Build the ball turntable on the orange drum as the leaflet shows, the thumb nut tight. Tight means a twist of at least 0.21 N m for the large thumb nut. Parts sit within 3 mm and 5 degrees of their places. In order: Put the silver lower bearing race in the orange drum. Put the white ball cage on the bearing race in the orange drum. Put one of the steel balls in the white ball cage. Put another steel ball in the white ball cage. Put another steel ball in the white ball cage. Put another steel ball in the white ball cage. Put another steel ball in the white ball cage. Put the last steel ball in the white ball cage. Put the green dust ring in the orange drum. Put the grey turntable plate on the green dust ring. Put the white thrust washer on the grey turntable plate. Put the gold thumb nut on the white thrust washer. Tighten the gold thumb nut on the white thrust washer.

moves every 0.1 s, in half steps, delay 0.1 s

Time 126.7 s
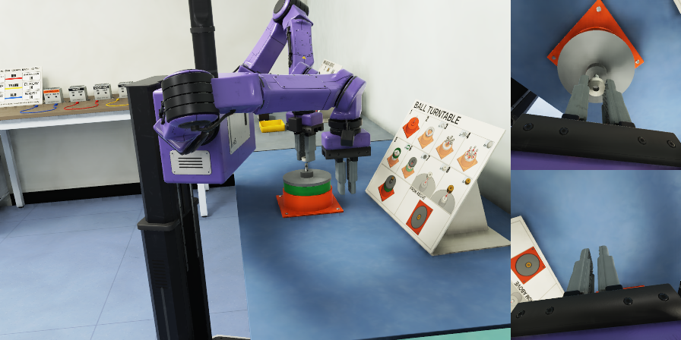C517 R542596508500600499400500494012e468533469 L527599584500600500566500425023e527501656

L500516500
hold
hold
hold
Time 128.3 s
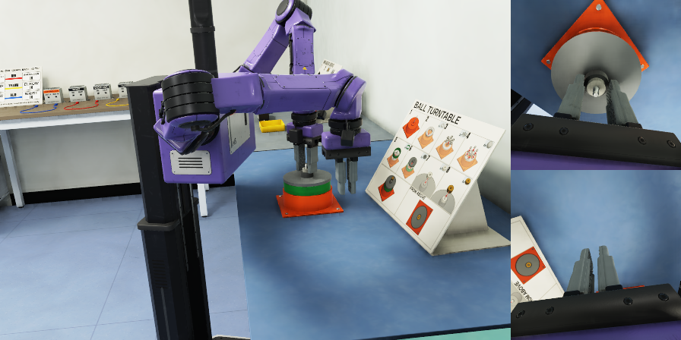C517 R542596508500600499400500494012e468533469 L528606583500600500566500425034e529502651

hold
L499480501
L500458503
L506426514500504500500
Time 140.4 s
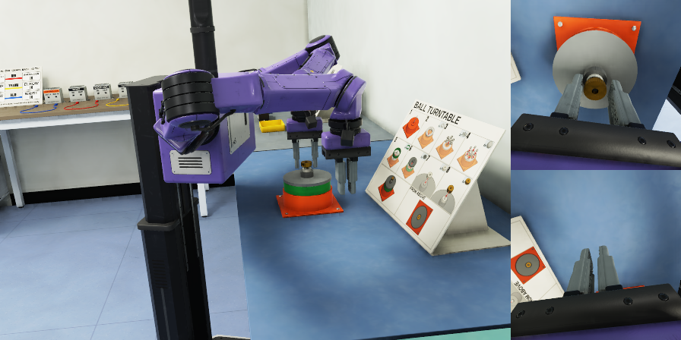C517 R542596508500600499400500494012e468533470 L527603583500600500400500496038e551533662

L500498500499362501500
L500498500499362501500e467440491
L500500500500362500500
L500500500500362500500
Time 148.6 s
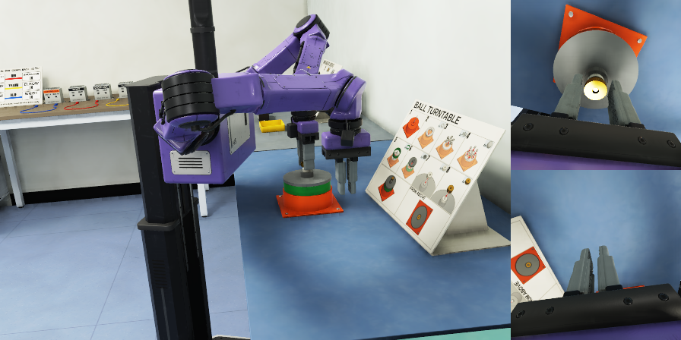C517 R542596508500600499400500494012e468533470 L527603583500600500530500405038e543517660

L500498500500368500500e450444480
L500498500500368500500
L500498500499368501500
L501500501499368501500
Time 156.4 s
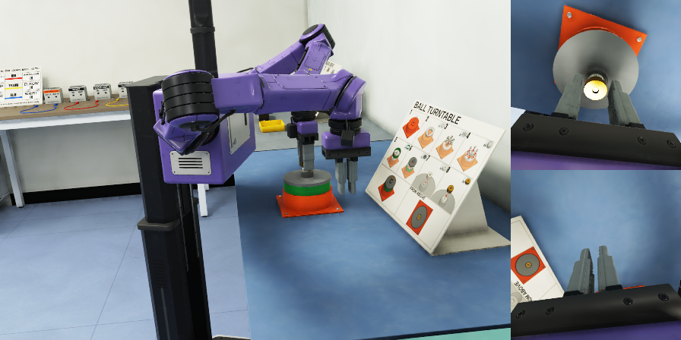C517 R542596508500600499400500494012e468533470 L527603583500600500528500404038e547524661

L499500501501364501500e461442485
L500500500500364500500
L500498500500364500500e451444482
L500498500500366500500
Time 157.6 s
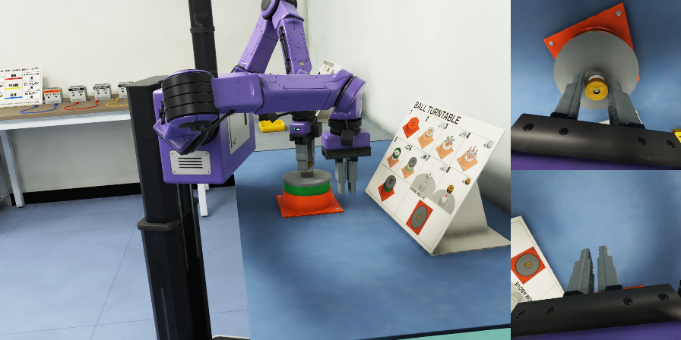C517 R542596508500600499400500494012e468533470 L527603583500600500538500592038e517496648

L501500501499414501500e483492492
L501500501500450500500
L500500500500476500500
hold
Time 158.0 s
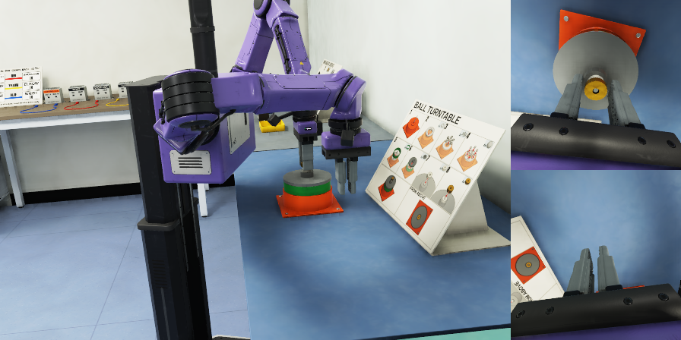C517 R542596508500600499400500494012e468533470 L527604583500600500490500600038e512493645

L499500499500500500487
hold
L500500500
hold
L500500500500500500494
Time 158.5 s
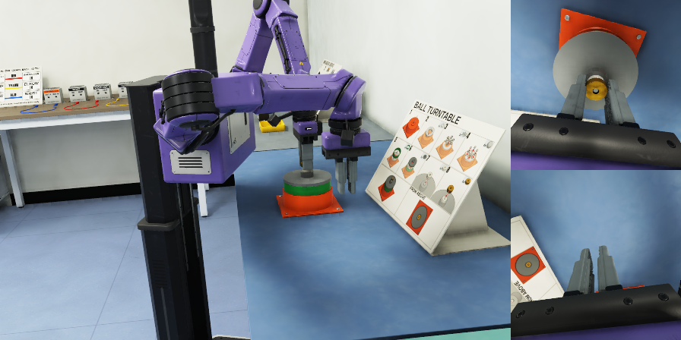C517 R542596509500600499400500494012e468533469 L527603583500600500489500599029e512493644

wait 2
L500500500500524500500e519508512
L500500500500550500500
L500500500500586500500
L500500500500612500500
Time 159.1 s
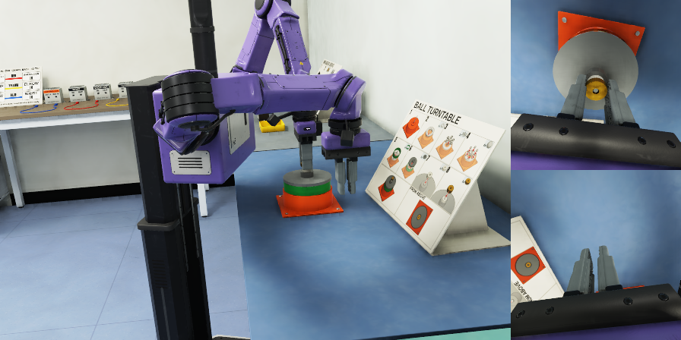C517 R542596508500600499400500494012e468533470 L527603583500600500501500600029e514494646

L500500500500630500500e576538536
L500500500500636500500
L500500500500636500500e579552536
L499500499500636500500
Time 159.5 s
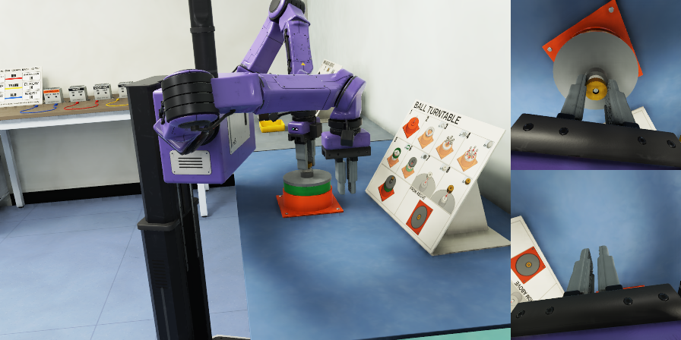C517 R542596508500600499400500494012e468533469 L527603583500600500567500575029e525500652

L499500499500634500500e566560529
L499500499500634500500
L499500499500636500500e557564524
L499500499500636500500
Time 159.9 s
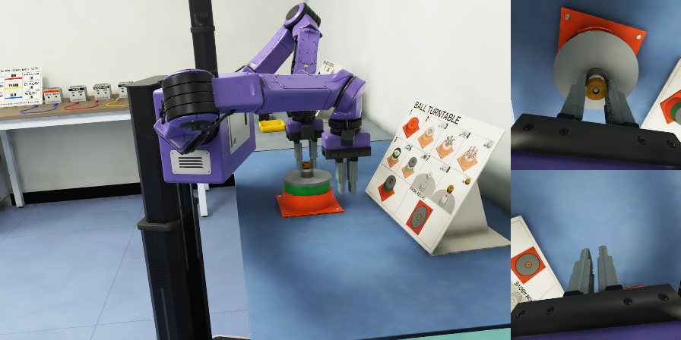C517 R542596509500600499400500494012e468533469 L527604583501600500600499502029e537509657

L499500499500636500500e549566518
L499500499500636500500
L499500499500636500500e540566513
L499500499500636500500
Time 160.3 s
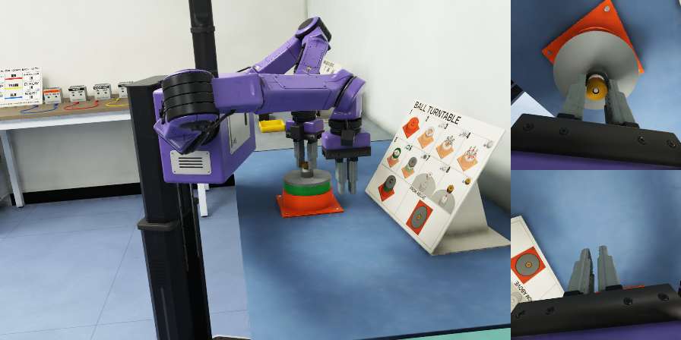C517 R542596509500600499400500494012e468533469 L528604583500600500570499428029e545520661

L499500499500636500500e533564509
L499500499500636500500
L497500500500636500500e526564505
L497500500500636500500
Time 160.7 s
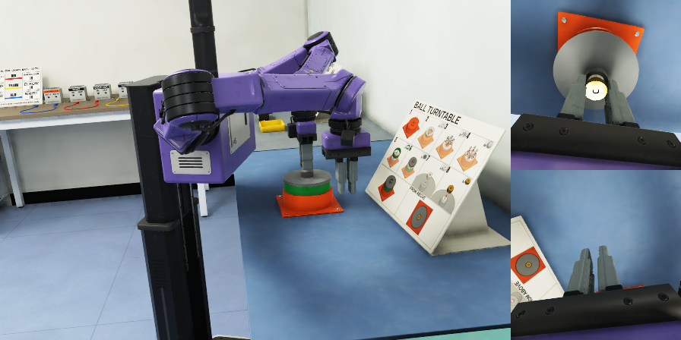C517 R542596508500600499400500494012e468533469 L528604583500600500495500400029e551531662

L497500500500636500500e520562502
L497498500500636500500e517562500
L499498501500636500500
L499498501500636500500e513566495
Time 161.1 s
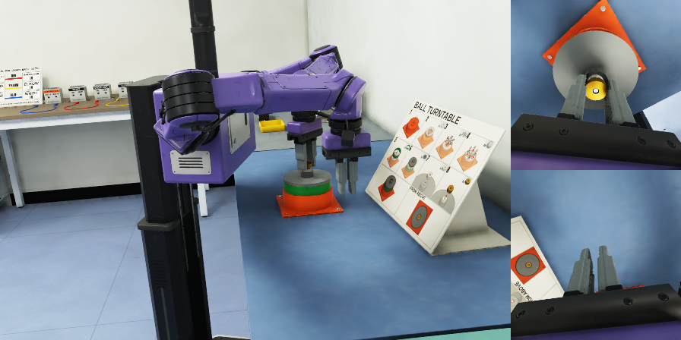C517 R542596508500600499400500494012e468533469 L528604583500600500423500436029e554541663

L499498501500636500500
L499498501500636500500
L499498501500636500500e505560491
L500498500500632500500
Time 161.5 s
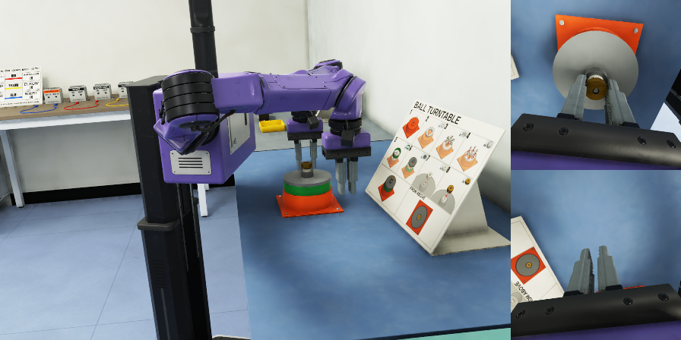C517 R542596508500600499400500494012e468533470 L527604583500600500401500513029e556552662

L500498500500614500500
L500498500500588500500
L500498500500552500500
hold
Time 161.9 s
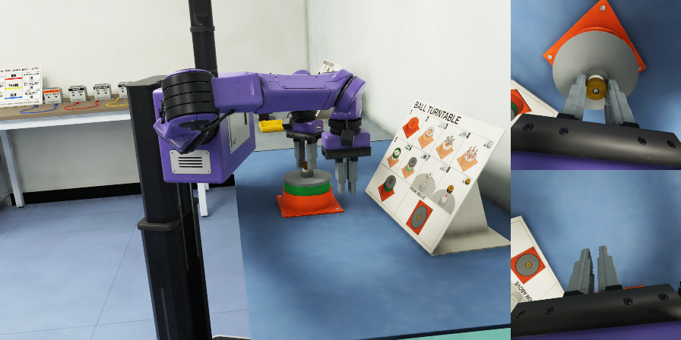C517 R542596508500600499400500494012e468533469 L527604583500600500433500574029e557561661

hold
hold
L500498500500500500514
L500498500500500500509
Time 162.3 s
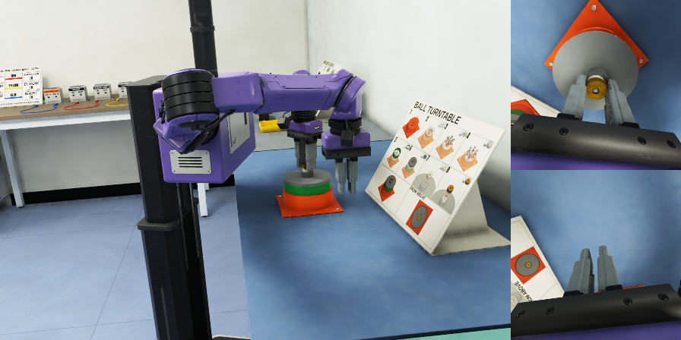C517 R542596508500600499400500494012e468533469 L527604583500600500441500581029e557562661

hold
L499502501
L499504501500496500500
L499502501500476500500e500498500
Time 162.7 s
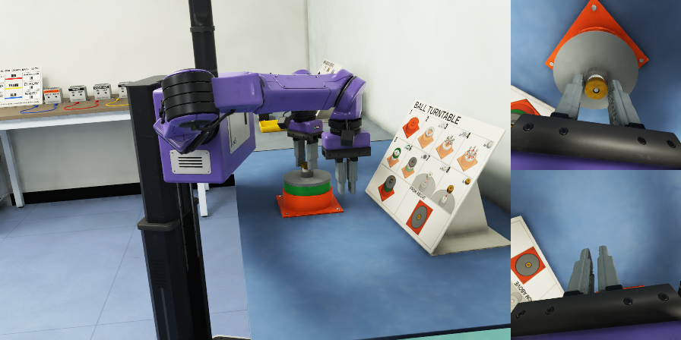C517 R542596508500600499400500494012e468533469 L527603583500600500441500581038e557562661

L500502500500448500500
L500500500500412500500
L500498500500384500500e499448510
L500498500500368500500
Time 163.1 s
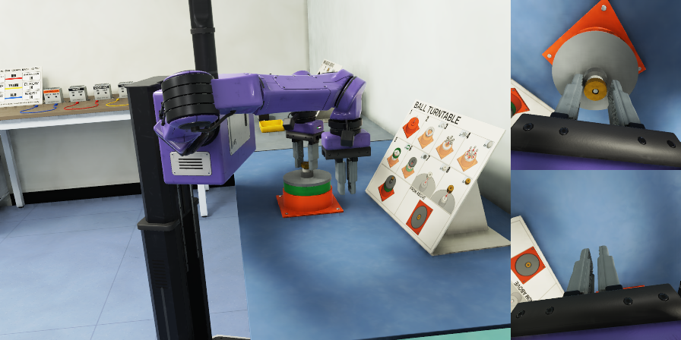C517 R542596509500600499400500494012e468534470 L527604583500600500422500563038e557559661

L500498500499364501500e493442504
L500500500500362500500
L500500500500362500500e490442505
L500500500500362500500
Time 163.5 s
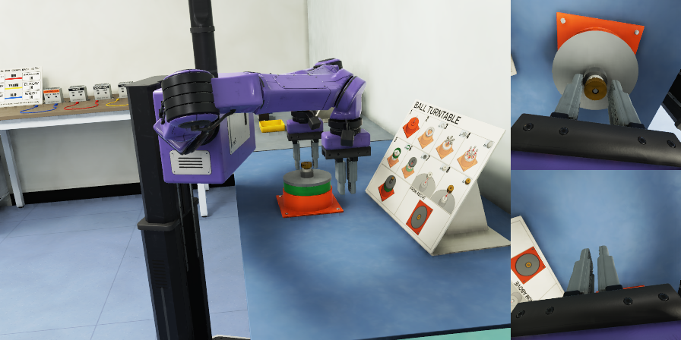C517 R542596508500600499400500494012e468533470 L527604583500600500401500488038e556549662

L500498500500362500500e486444503
L500498500500362500500
L500498500500362500500e482442499
L500500500500362500500
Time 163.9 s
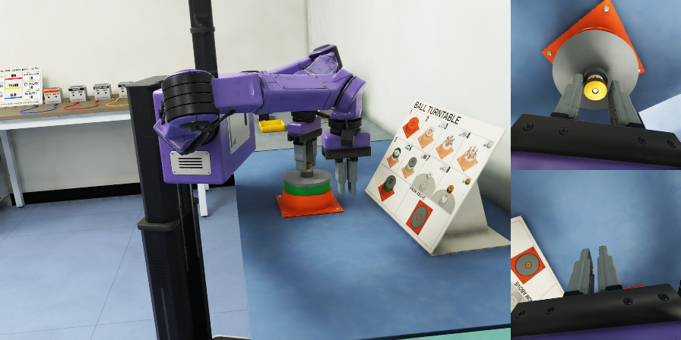C517 R542596508500600499400500494012e468533470 L527604583500600500443500418038e553538662

L500500500500362500500e477442495
L500500500500362500500
L500498500500362500500e470440494
L499498501500362500500
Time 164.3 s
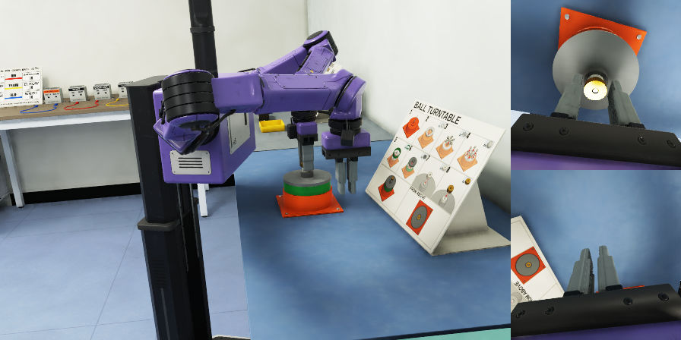C517 R542596508500600499400500494012e468533470 L527604583500600500523500403038e549528661

L499498501500364500500e463440490
L500500500500364500500
L500500500500362500500e457442484
L500500500499362501500
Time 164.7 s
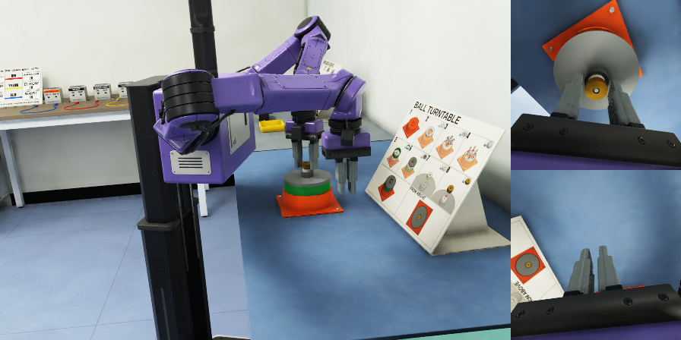C517 R542596508500600499400500494012e468533470 L527604583500600500587500451038e543517659

L500498500499362501500
L500498500500362500500e440442476
L500498500500362500500
L500500500500362500500
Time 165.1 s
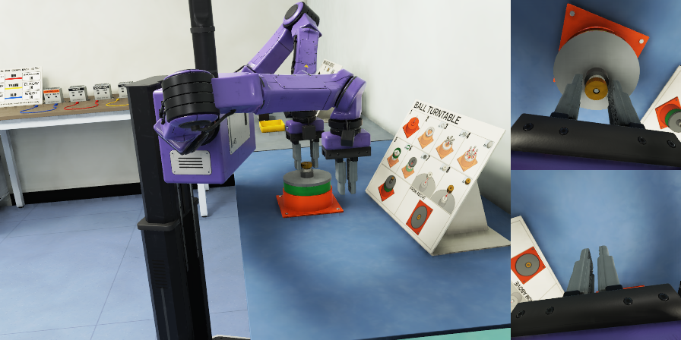C517 R542596509500600499400500494012e468533470 L527604583500600500595500532038e533506655

L500500500500364500500e430452467
L500500500500364500500
L500498500499364501500
L500498500499362501500e431468465
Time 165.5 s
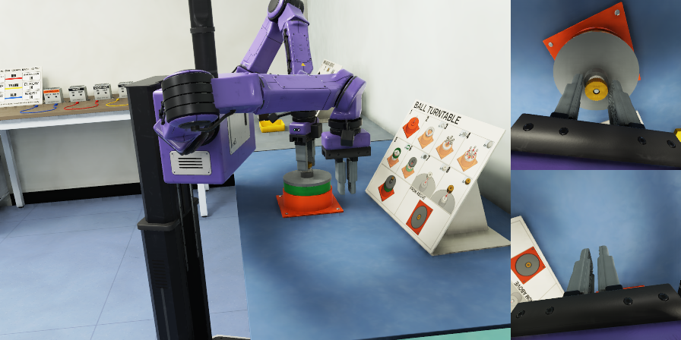C517 R542596508500600499400500494012e468533470 L527604583500600500540500592038e521498649

L500500500499366501500e460482478
L500500500500384500500e484492491
L501500501500410500500e501500501
L501500501500446500500
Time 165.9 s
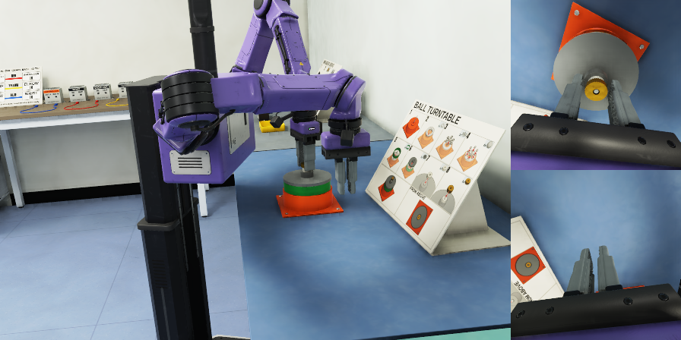C517 R542596508500600499400500494012e468533470 L527604583500600499462500592038e512493645

hold
L499500501500494500500
L499500501500500500487
hold
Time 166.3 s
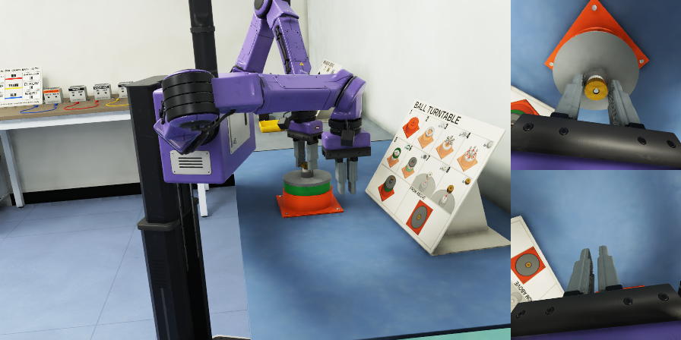C517 R542596508500600499400500494012e468533470 L527604583500600500441500581038e512493645

L500500500
hold
L500500500500500500494
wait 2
L500500500500534500500e523510514
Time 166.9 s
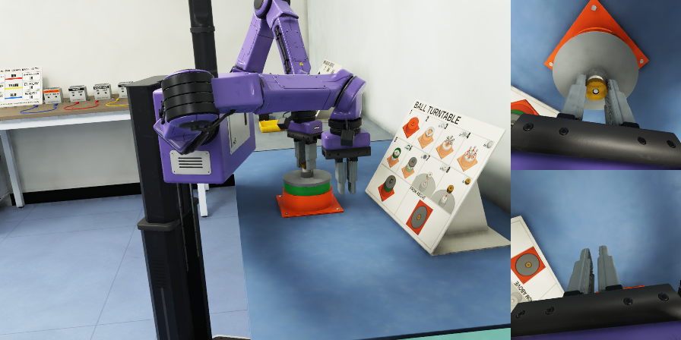C517 R542596508500600499400500494012e468533470 L527604583500600500441500581029e512493645

L500500500500570500500
L500500500500608500500e565528534
L500500500500626500500
L500500500500634500500e577544538
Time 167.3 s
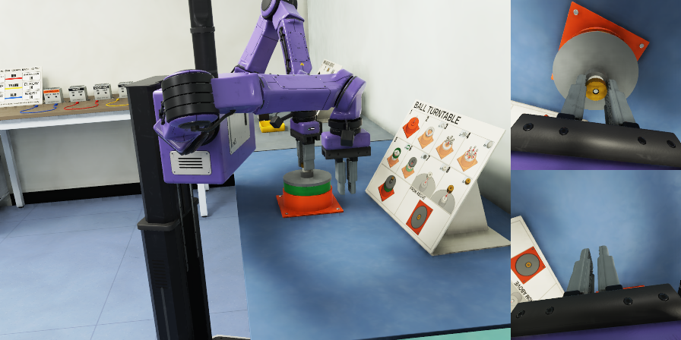C517 R542596508500600499400500494012e468533470 L527604583500600500480500598029e518496648

L500500500500636500500
L500500500500636500500e575556535
L500500500500638500500
L500500500500638500500e566564529
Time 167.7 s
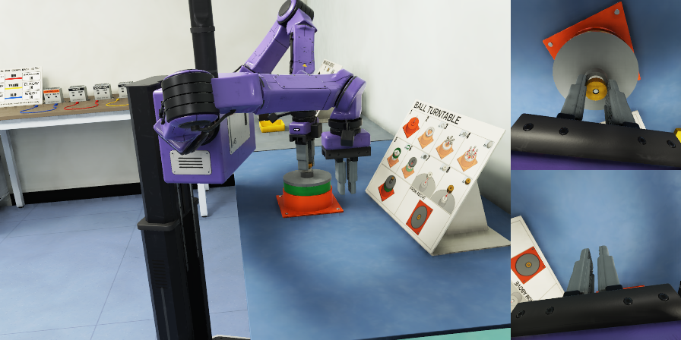C517 R542596508500600499400500494012e468533469 L527604583500600500558500581029e530504654

L500500500500638500500
L499500499500638500500e554566521
L499498499500638500500
L499498499500638500500e546566516
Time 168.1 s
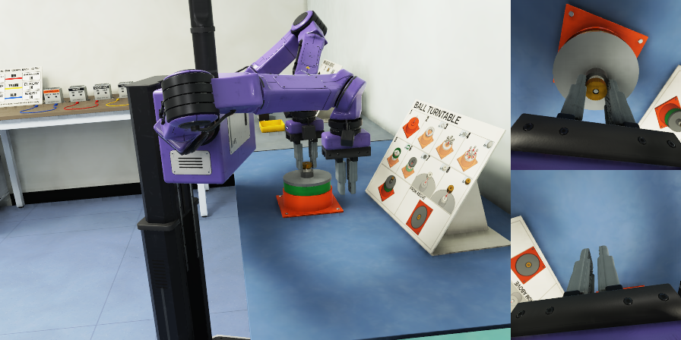C517 R542596508500600499400500494012e468533469 L527604583500600500599500511029e541514659

L499498499500638500500
L499498499500638500500e537566510
L499498499500638500500
L499498499500638500500e530566506
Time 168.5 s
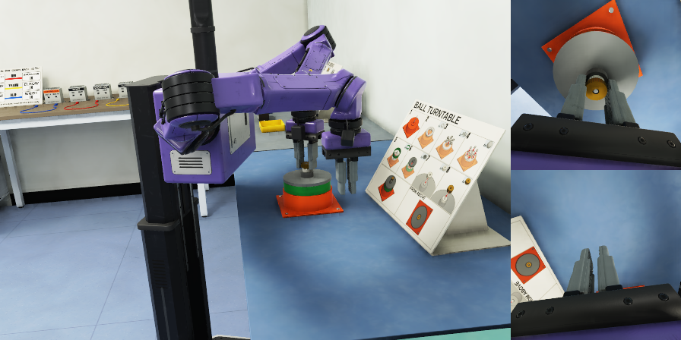C517 R542596508500600499400500494012e468533469 L528604583500600500575500434029e548525661

L499498499500638500500
L499498499500638500500e524564504
L497498500500638500500
L497498500500638500500e518564501
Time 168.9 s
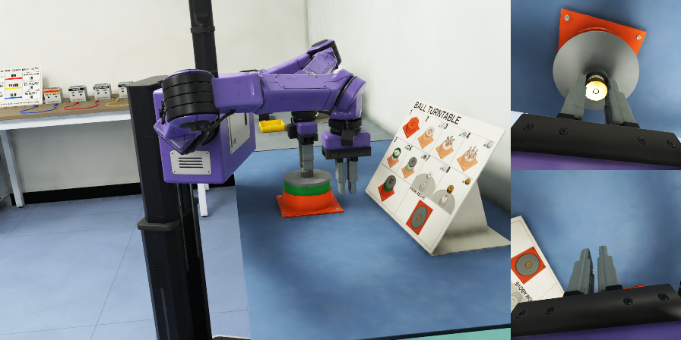C517 R542596508500600499400500494012e468533469 L528604583500600500501500400029e552536662

L497498500500638500500
L497498500500638500500e513564495
L497498500500638500500
L499498501500638500500e508562497
